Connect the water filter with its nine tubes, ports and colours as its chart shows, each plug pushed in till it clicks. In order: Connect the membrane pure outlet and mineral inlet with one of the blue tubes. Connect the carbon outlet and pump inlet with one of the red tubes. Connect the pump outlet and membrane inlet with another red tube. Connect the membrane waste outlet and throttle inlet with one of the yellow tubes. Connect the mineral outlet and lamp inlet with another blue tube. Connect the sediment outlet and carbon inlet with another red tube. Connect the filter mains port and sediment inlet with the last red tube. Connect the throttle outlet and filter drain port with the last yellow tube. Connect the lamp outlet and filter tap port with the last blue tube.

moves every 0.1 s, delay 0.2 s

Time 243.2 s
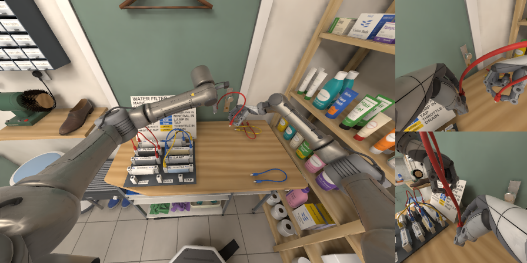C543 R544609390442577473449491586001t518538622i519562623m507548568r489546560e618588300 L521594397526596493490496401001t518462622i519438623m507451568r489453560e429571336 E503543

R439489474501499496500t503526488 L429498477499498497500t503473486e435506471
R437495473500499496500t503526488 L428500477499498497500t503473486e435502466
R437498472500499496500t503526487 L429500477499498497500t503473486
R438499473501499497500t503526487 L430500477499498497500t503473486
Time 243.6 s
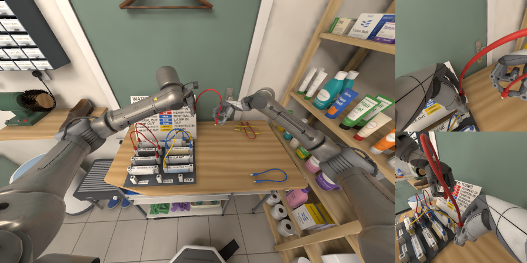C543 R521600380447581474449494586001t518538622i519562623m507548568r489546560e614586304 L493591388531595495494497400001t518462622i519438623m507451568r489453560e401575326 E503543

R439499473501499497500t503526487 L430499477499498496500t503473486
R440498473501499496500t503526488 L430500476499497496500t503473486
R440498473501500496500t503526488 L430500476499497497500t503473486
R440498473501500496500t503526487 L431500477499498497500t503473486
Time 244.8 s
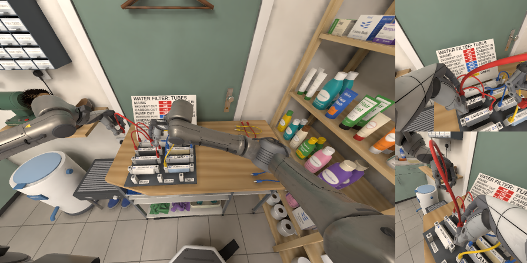C542 R448608350463589474446503584001t518538622i519562623m507548568r489546560e564592321 L413603364546589498504496400001t518462622i519438623m507451568r489453560e349560260 E503543

R502553498t503526488 L501560498t503473486
R502543498t503526488 L501550498t503473486
R502533499t503526487 L501539498t503473486
R502522499t503526487 L501526498t503473486
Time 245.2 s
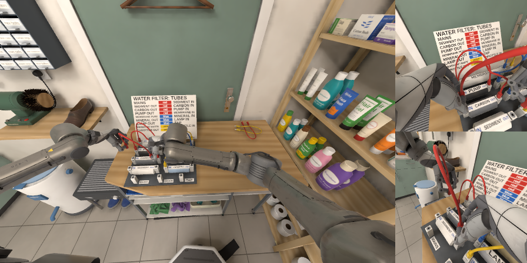C543 R445631348464589474446502584001t518538622i519562623m507548568r489546560e561604313 L409629362546589498504496400001t518462622i519438623m507451568r489453560e351576256 E503543

R502514499t503526487e500503498 L501516498t503473486
R502507499500500500500t503526487e499500500 L501507499t503473486
Rt503526487e499499500 Lt503473486
R501499499t503526488 Lt503473486
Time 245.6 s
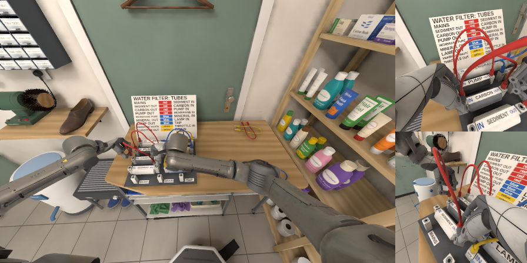C543 R445642348463589474446502584001t518538622i519562623m507548568r489546560e561609310 L409642362546589498504496400001t518462622i519438623m507451568r489453560e354585256 E503543

Rt503526488 Lt503473486
Rt503526487 Lt503473486
Rt503526487 L501499499t503473486
R502499500t503526487 Lt503473486
R503499500t503526488 L503499499t503473486
R503499500t503526488 Lt503473486
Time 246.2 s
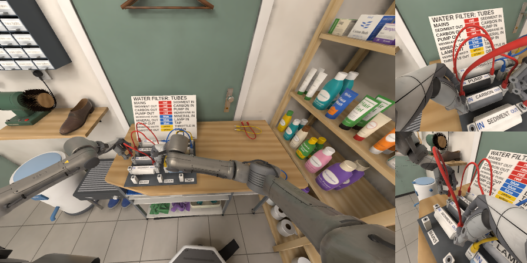C543 R445643348463589474446502584001t518538622i519562623m507548568r489546560e561609310 L409643362546589498504496400001t518462622i519438623m507451568r489453560e354586256 E503543

Rt503526487 Lt503472486
Rt503526487 L501498499t503472486
Rt503526487 Lt503473486
Rt503526487 Lt503473486
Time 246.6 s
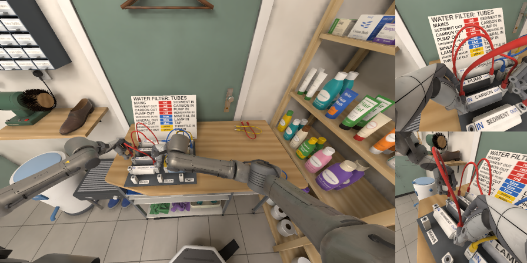C543 R445643348463589474446502584001t518538622i519562623m507548568r489546560e561609310 L410643363546589498504496400001t518462622i519438623m507451568r489453560e354586256 E503543

Rt503526487 Lt503473486
Rt503526487 Lt503472486
Rt503526487 Lt503472486
Rt503526487 Lt503473486
R501500499t503526487 L501499499t503473486
R501501498t503526487 L501501499t503473486
R501503498t503526487 L501503499t503472486
R501504499t503526487 L501503498t503472486
R501504499t503526487 L501503498t503473486
R501503499t503526487 L501503499t503473486
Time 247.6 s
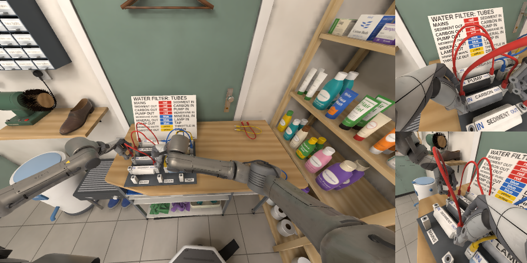C543 R445644348463589474446502584001t518538622i519562623m507548568r489546560e561610310 L410644363546589498504496400001t518462622i519438623m507451568r489453560e354587256 E503543

R501503499t503526487i505476485 L501503499t503472486
R501503499t503526487 L501503499t503472486
R501503499t503526487 L501503499t503473486
Rt503526487 Lt503473486
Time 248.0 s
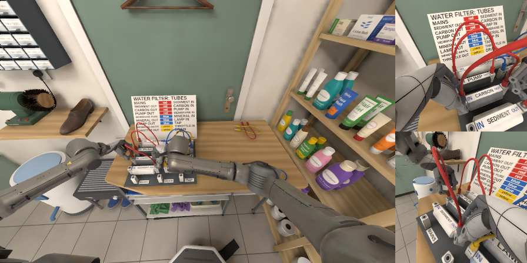C543 R445646348463589474446502584001t518538622i519562623m507548568r489546560e561610309 L410646363546589498504496400001t518462622i519438623m507451568r489453560e355588256 E503543

Rt503526487 Lt503473486
Rt503526487 Lt503473486
Rt503526487 Lt503473486
R501502499t503526487 L501502499t503473486
R501504499t503526487 L501504498t503473486
R501507499t503526487 L501505498t503472486
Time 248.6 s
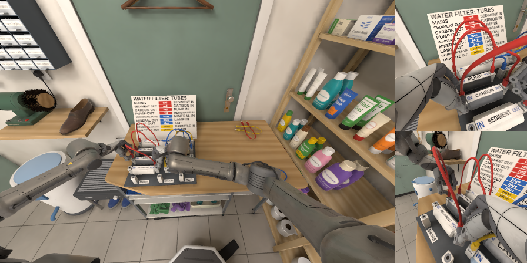C543 R445646349463589474446502584001t518538621i519562623m507548568r489546560e561610309 L410646363546589499504496400001t518462622i519438623m507451568r489453560e355588256 E503543

R501507499t503526487 L501507499t503473486
R501508499t503526487 L501507499t503473486
R500510499t503526488 L501509499t503473486
R500512499t503526488 L501510499t503473487
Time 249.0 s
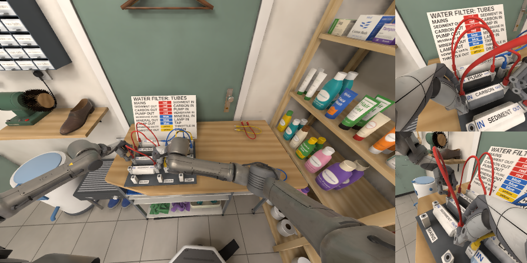C542 R445648349463589474446502584001t518538621i519562623m507548568r489546560e561611309 L409648363546589499504496400001t518462622i520438623m507451568r489453560e355589256 E503543

Rt503526488 L500510499t503473487
R501507499t503525489i506475484 Lt503472487i504524486
Rt502525489i505475484 Lt503472487
Rt503526489 Lt503472487
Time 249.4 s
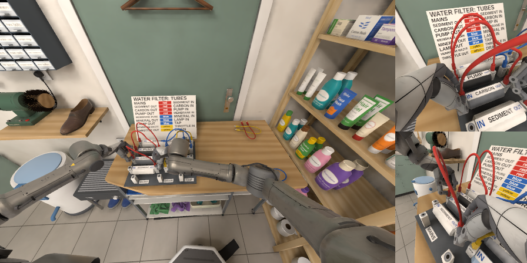C542 R445649349463589474446502584001t518538621i519562623m507548568r489546560e560612309 L409649364546589499504496400001t518463621i520439623m507451568r489453560e355590257 E503543

R501506499t501517494i503483491 L501504499t502481493i502516492
R500502499t500504499i500496498 L501501499t500495499i500504499
R500499499t500499500i499500500 L501499499t500501500i499500500
Rt500499500i498501501 Li499499500
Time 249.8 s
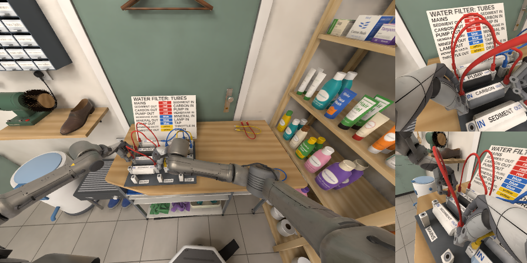C542 R445649349463589475446502584001t518538621i521562623m507548568r489546560e560612309 L409649364546589499504496400001t518462621i520439623m507451568r489453560e355590257 E503543

R501499498i499502501 L501499498t500500499i500499500
Rt500500499i499502500 Lt500500499i500499500
Rt500497500i499504500 Lt500503500i500496500
Rt500496500i499504499 Lt499508500i499490499m500501504r500502504
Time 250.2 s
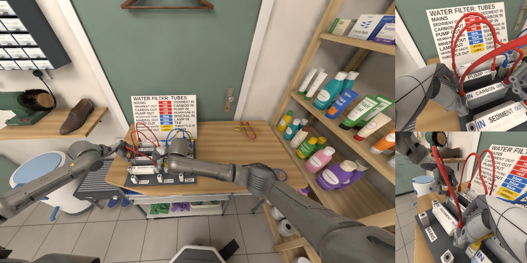C543 R445649349463589474446502584004t517535621i520563624m507548568r489546560e561612308 L410649363546589498504496400004t517465622i520437624m507451568r489453560e356590256 E503543

R502498499m500500501r500499501 L501498499t498511501i498488500m500502508r500501506
R504493501i500503500m500499506r500498505 L499495499t499507501m500502508r500501506
R508485504t500500501i500502501m500498508r500497507 L496490498i499497500m500500506r500501506
R514474508t500500501m500499508r500498507 L491483498m500500504
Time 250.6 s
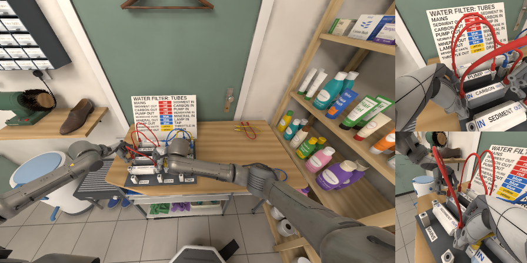C543 R445649348463589474446502584010t517532621i518568623m507548568r489546560e561612308 L410649363546589498504496400015t516472622i519427623m507452572r489455564e356589256 E503543

R518462510m499500506r500500506e515479517 L487476498m500500503r500501503
R515448507r500500504e513472521 L486468498r500501502e488466501
R513438506m500500502e510468522 L488460498e488461502
R520438508500500499500r500500501e513465521 L494451499
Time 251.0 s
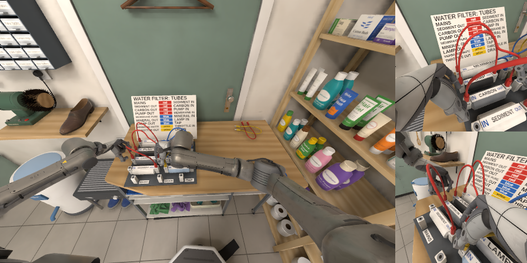C543 R450639352463589474446502584010t517532622i518569624m507547578r489543569e566607312 L406642362546589499505496400019t516475622i518424623m507453579r489456570e353583255 E503543

R533447512500501497500m500500501 L503448500
R548464518501502496500 L516450503500499500500
R560481523501503496500 L529458506
R565493525501503495500 L541470510500498501500
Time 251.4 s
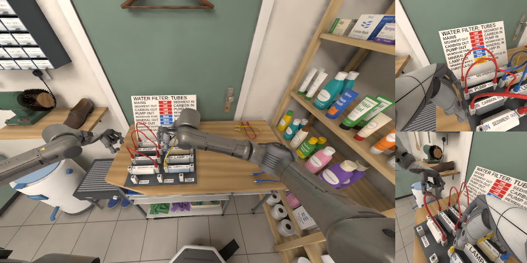C543 R459615356464590475447502585010t517532622i518570624m507547580r489543571e574593320 L403623362546589499505496400019t516475622i518424623m507453580r489457571e349566255 E503543

R565497526501503495500 L549483512500497501500
R564499525501503495500 L552492513500497500500
R565499525502503495500e540483490 L553497513501497500500
R565499525502503494500 L554498512501497500500
